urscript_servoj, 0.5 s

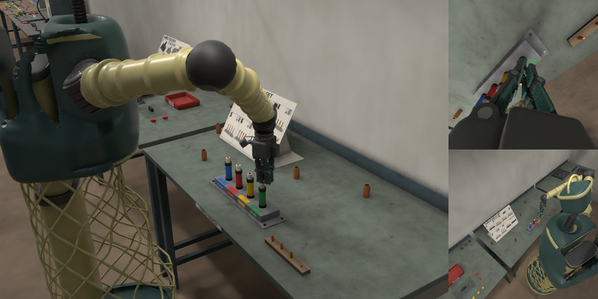R joints 118 50 38 123 90 55 -74, 598 -264 156, 0 0 -100, -67 -75 0, 8. Torso joints 822. Base. Camera 253 -1682 957, 13 89 -43, 98 -17 -5
servoj([2.0574, 0.8729, 0.6600, 2.1397, 1.5637, 0.9680, -1.2864])
rq_move(236)
set_torso([0.822])
set_base([0.000, 0.000, 0.0000])

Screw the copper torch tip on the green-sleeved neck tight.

servoj([2.0605, 0.8874, 0.6562, 2.1532, 1.5500, 0.9731, -0.6359])
rq_move(254)
set_torso([0.823])
